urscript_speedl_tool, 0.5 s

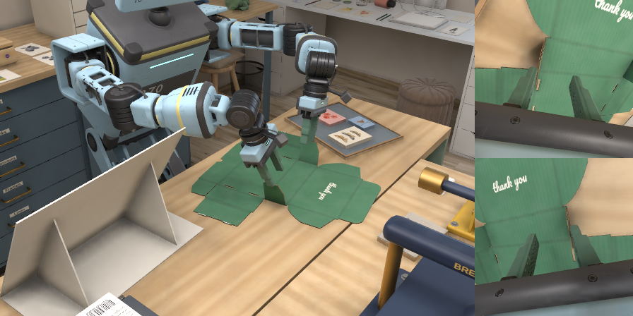R 92 724 1124, 38 92 11, -45 29 -84, 45. L 198 727 1314, -13 96 -25, -46 -28 -84, 46. Base. Camera 808, 0 52 86, 100 0 0

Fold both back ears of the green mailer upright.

speedl(in_tool([-0.020, -0.069, 0.080, 0.14, 0.00, 0.05]), a=5) # right
rq_move(151) # right
speedl(in_tool([0.001, 0.070, 0.079, -0.15, 0.01, 0.01]), a=5) # left
rq_move(150) # left
set_base([0.000, 0.000, 0.000])
